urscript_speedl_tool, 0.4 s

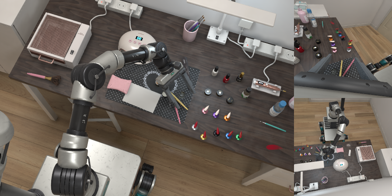R 196 1444 563, 51 69 -52, -71 0 -70, 94. Camera 1537, 1 93 36, 100 -2 0

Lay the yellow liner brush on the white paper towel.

speedl(in_tool([-0.061, 0.001, 0.084, 0.00, -0.01, 0.00]), a=5)
rq_move(206)
